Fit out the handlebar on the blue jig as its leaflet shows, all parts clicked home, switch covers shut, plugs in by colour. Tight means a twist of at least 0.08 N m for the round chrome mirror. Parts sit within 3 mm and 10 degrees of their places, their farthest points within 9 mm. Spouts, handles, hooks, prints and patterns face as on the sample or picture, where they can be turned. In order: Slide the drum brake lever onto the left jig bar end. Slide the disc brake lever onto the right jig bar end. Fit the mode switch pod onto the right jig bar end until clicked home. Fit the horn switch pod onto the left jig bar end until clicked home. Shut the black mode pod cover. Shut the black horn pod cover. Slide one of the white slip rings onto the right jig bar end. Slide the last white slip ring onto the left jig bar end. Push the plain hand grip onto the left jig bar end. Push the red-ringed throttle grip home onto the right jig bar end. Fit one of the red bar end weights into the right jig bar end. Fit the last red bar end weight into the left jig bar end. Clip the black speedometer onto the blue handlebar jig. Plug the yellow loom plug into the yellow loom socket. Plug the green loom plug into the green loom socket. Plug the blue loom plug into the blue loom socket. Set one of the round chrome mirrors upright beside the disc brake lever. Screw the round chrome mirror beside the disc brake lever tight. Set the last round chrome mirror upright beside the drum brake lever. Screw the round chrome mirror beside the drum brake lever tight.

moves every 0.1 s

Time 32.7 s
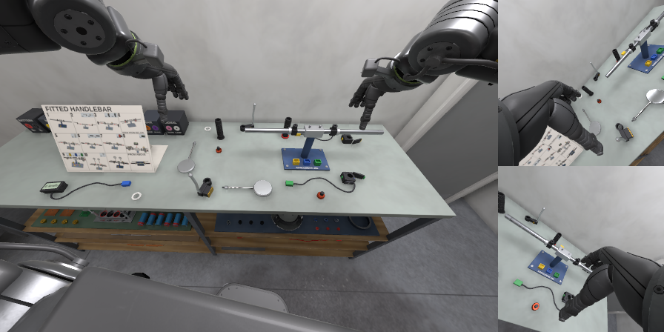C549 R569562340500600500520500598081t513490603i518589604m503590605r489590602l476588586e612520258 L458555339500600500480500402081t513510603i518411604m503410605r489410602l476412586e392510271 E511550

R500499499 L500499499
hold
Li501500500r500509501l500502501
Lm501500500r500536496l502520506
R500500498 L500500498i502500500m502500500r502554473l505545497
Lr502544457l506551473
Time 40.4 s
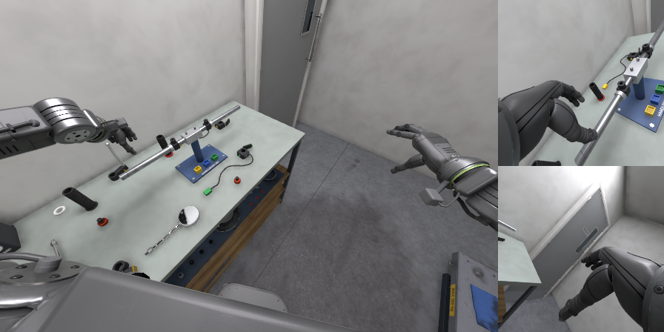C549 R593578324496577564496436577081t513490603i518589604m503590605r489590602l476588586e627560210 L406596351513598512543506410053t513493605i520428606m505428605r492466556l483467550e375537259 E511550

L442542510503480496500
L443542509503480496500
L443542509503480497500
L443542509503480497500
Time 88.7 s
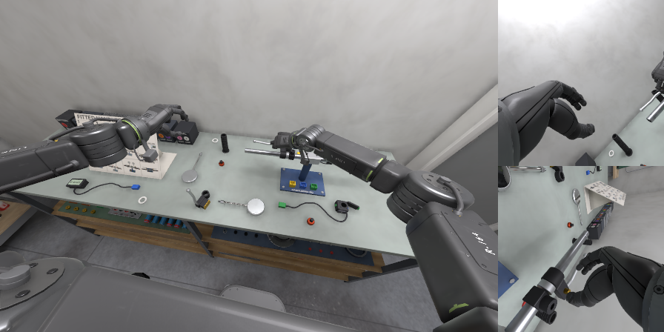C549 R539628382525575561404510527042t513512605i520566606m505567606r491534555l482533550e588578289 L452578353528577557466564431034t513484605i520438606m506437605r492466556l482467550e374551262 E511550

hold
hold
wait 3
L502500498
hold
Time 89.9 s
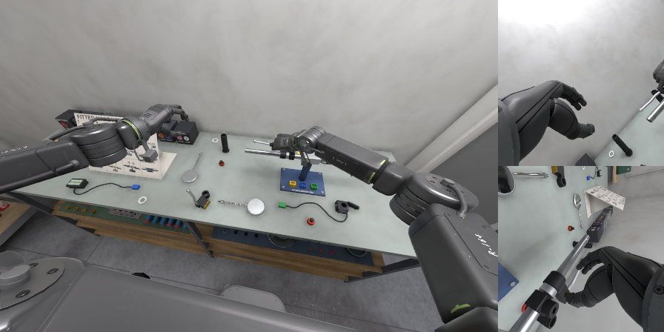C549 R537629379521575562403510521048t513509605i520569606m505570606r491534555l482533550e591579287 L452578352529577557466564431034t513484605i520438606m506437605r492466556l482467550e374551262 E511550

R485510450499478502500
R483513447499477503500
R482516446499476503500
R482520445499475503500e515511483
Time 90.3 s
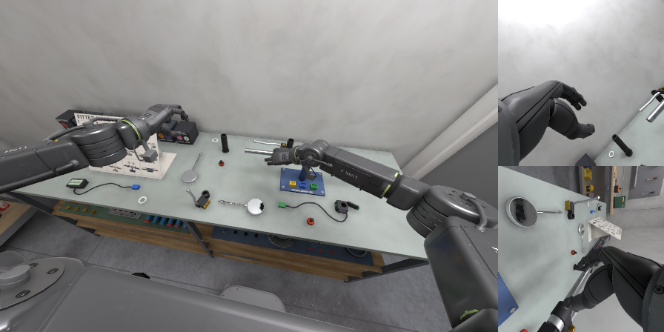C549 R531633363503576565400508496060t513503605i520575606m505575606r491534555l482533550e598582281 L452578353529577557466564431034t513484605i520438606m506437605r492466556l482467550e374551263 E511550

R481525446499475503500e511515483
R482532446499475503500
R482538447498476503500
R483543449498477503500
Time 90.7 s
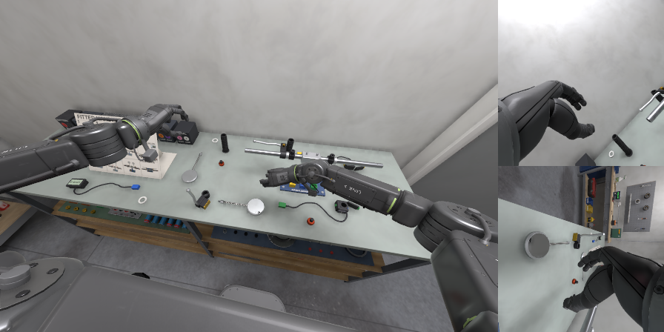C549 R524643345483577562405505468060t513503605i520576606m505575606r491534555l482533550e601588275 L452578353529577557466564431034t513484605i520438606m506437605r492466556l482467550e374551263 E511550

R483546450499477503500
R483547452499478503500
R484546454499479503500
R486540460499482502500
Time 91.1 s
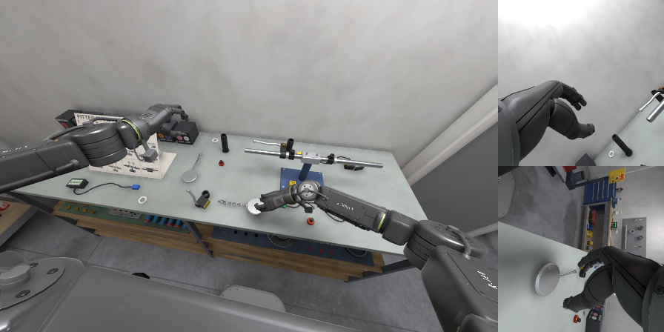C549 R517659329466577554416501445060t513503605i520576606m505575606r491534555l482533550e598598269 L452578353529577557466564431034t513484605i520438606m506437605r492466556l482467550e374551263 E511550

R489532468500485501500
R493520480500491501500
hold
R500503496
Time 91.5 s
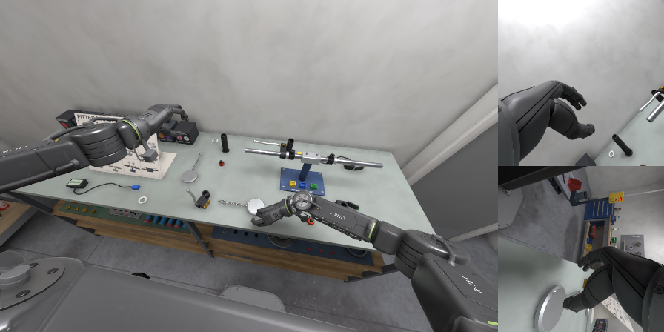C549 R514667321458576549424500435060t513503605i520576606m505575606r491534555l482533550e595603267 L452578353529577557466564431034t513484605i520438606m506437605r492466556l482467550e374551263 E511550

hold
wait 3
R501500500
R502500500
hold
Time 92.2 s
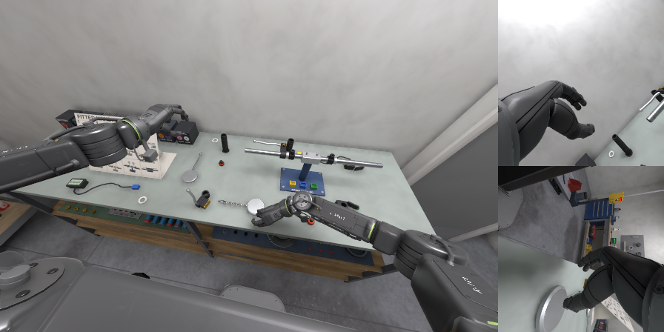C549 R514668321458576549424500435060t513503605i520576606m505575606r491534555l482533550e595603267 L452578353529577557466564431034t513484605i520438606m506437605r492466556l482467550e374551263 E511550

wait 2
B500500501
B503503509
B508508524
B514514541
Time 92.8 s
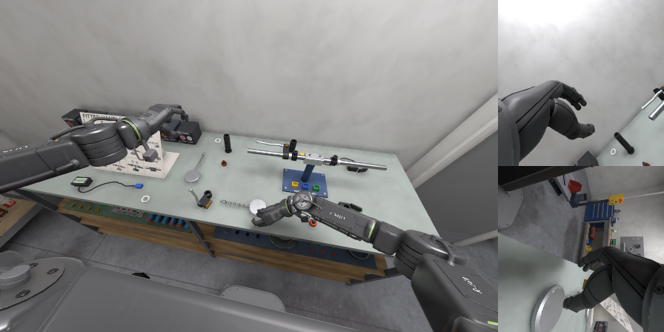C549 R513667322457576549424500435060t513503605i520576606m505575606r491534555l482533550e594603268 L451578353528577557465564431034t513484605i520438606m506437605r492466556l482467550e373551264 E511550

B518520554
B521523563
B522525568
B522524568
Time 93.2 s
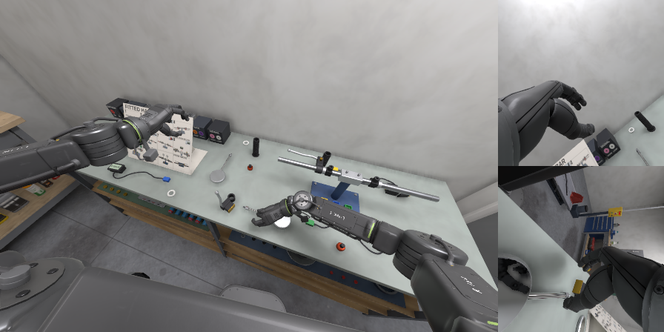C550 R514668321458576549424500435060t513503605i520576606m505575606r491534555l482533550e595603267 L452578353528577557466564431034t513484605i520438606m506437605r492466556l482467550e374551262 E511550

B520523563
B516519553
B512514539
R502499498 B507507522
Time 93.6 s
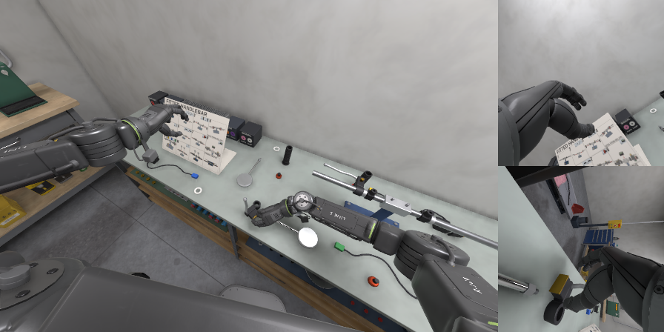C550 R514668321458577549424500435060t513503605i520576606m505575606r491534555l482533550e596603266 L452578352529577557466564431034t513484605i520438606m506437605r492466556l482467550e375551262 E511550

hold
hold
hold
hold
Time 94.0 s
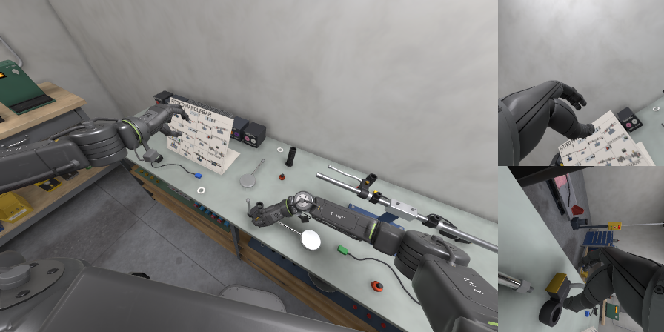C549 R514667321458576549424500435060t513503605i520576606m505575606r491534555l482533550e595603267 L452578352528577557465564431034t513484605i520438606m506437605r492466556l482467550e374551263 E511550

hold
R501500499500501500500
R505500497
R506500496500501500500
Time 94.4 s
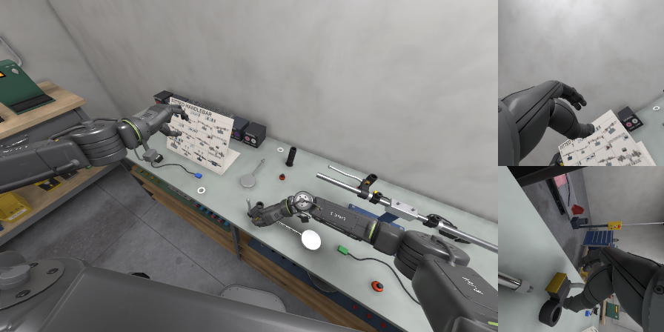C549 R515668321458576549424500435060t513503605i520576606m505575606r491534555l482533550e596603266 L452578353529577557466564431034t513484605i520438606m506437605r492466556l482467550e375551263 E511550

L503498497
hold
hold
hold
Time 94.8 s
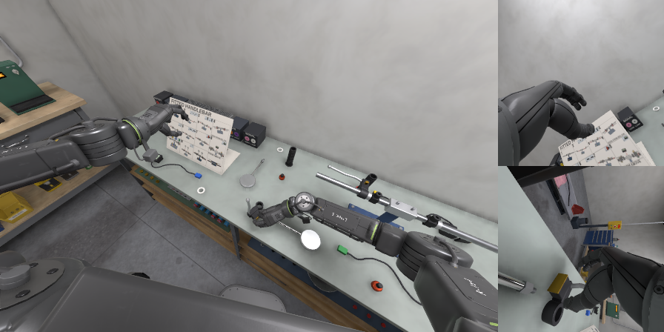C549 R515668321458576549423500436060t513503605i520576606m505575606r491534555l482533550e596603266 L452578353528577557466564431034t513484605i520438606m506437605r492466556l482467550e374551263 E511550

R496508504
R492517508
R490523510500499500500
R489523511
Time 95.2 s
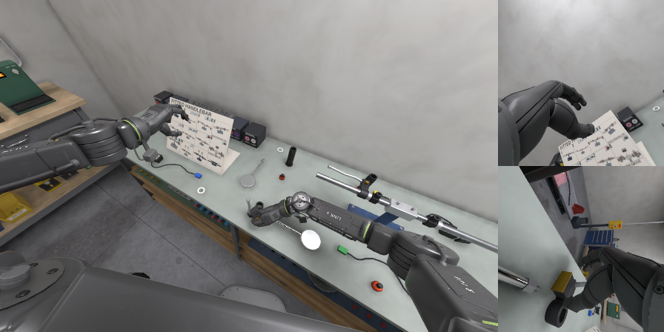C549 R513672323458577549424499435060t513503605i520576606m505575606r491534555l482533550e591606268 L452578353528577557466564431034t513484605i520438606m506437605r492466556l482467550e374551263 E511550

R490521510
R491518509
R494512505
hold
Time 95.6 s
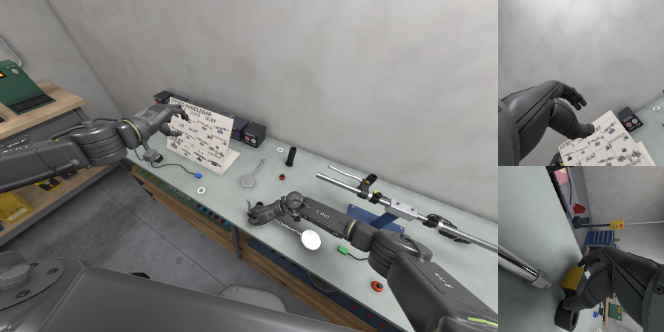C549 R510679326458577548424499435060t513503605i520576606m505575606r491534555l482533550e584609270 L452578353528577557466564431034t513484605i520438606m506437605r492466556l482467550e374551263 E511550

hold
Rt500503500i500498500m500497500
Rt500505500i500496500m500495500
R501499499
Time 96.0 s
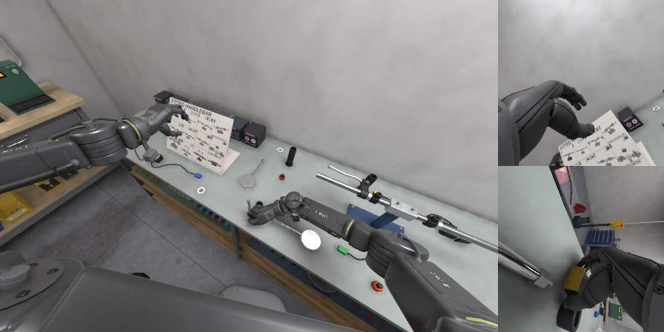C549 R510679327458577549424500435056t513505605i520574606m505573606r491534555l482533550e583609270 L452578353529577557466564431034t513484605i520438606m506437605r492466556l482467550e374551263 E511550

Rt500505500i500496500m500495500
Rt500504500i500496500m500495500
Rt499504500i500496500m500495500
Rt499504500i500496500m500495500
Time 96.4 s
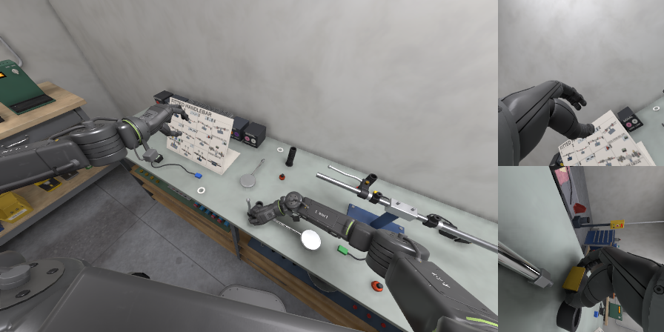C549 R510679327458577549424500435045t513510605i520569606m505567606r491534555l482533550e584609270 L452578353529577557466564431034t513484605i520438606m506437605r492466556l482467550e374551263 E511550

Rt500504500i500495500m500494500
Rt500499500i500495500m500499500
Ri500494500
Ri500494500
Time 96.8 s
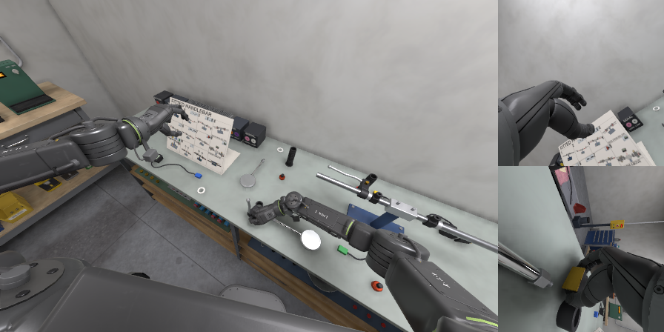C549 R510679327458577549424500435042t513510605i520563606m505566606r491534555l482533550e584609270 L452578353529577557466564431034t513484605i520438606m506437605r492466556l482467550e374551263 E511550

Rt500508499i499495499m500495498
Rt502527494i498488497m499486496r500501498l501500499
Rt504543485i498481494m499480493r500500497l501500498
Rt505546481i498478493m499477491
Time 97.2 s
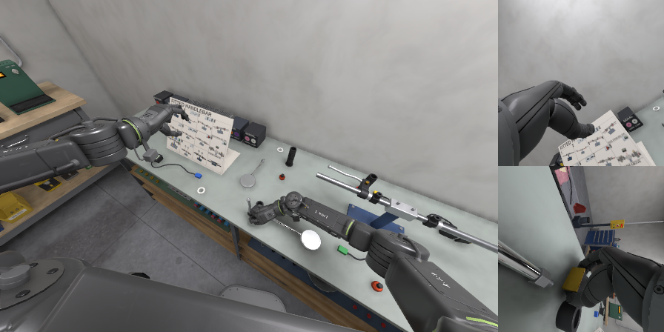C549 R510679327458577549424500435038t513512604i520561605m505565606r491534554l482533549e583609270 L452578353529577557466564431034t513484605i520438606m506437605r492466556l482467550e374551263 E511550

Rt505546480i498476492m499474489r500500498l501500498
Rr500500498l501500498
Rr500500498
Rr500500498l500500498
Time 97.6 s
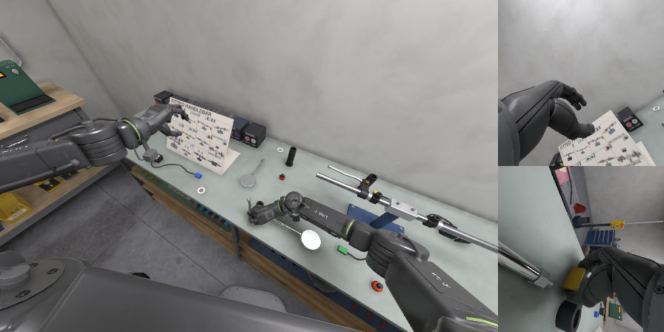C549 R510679327458577549424500435038t513513604i520561606m503565606r492534551l483533546e584609270 L452578353529577557466564431034t513484605i520438606m506437605r492466556l482467550e374551263 E511550

hold
Rt504545480r500500498l500500498
R501494499
R501486499
R501478499i497475491r500501498l500501499
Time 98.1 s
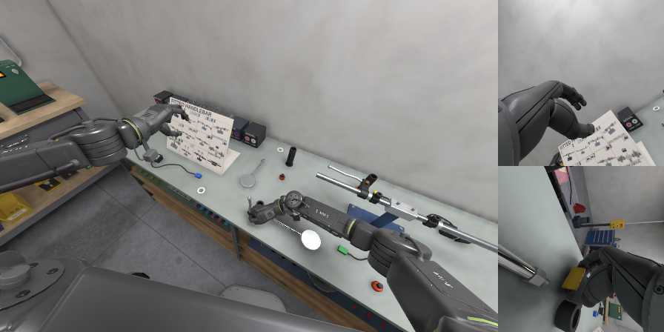C549 R510677327458577549424500435038t514513604i520561606m503565606r492533549l482533544e584609270 L452578353529577557466564431034t513484605i520438606m506437605r492466556l482467550e374551263 E511550

R501475499
R501478498
R500485498
hold
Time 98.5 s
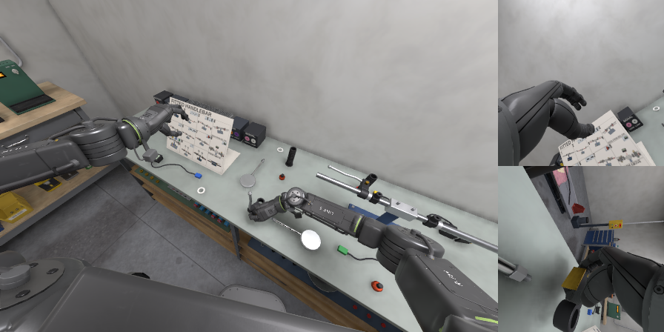C549 R510671327458577549424500435037t514513604i518561605m502564606r492534548l482534543e588605271 L452578353529577557466564431034t513484605i520438606m506437605r492466556l482467550e374551263 E511550

Rt501545480r500501499l500501500
R501498499
hold
R502498499500501500500
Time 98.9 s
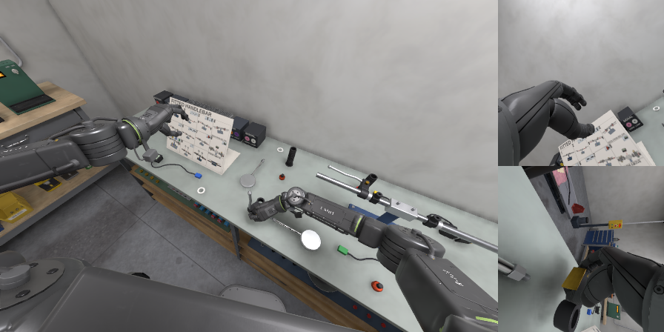C549 R510670327458577549424500435037t514513604i518561605m502564606r492535547l482535543e588605271 L452578353529577557466564431034t513484605i520438606m506437605r492466556l482467550e374551263 E511550

R506494500497504502500
R510489501493508504500t500545480m502474488r500501500
R515484502489512507500
R518481502486514508500
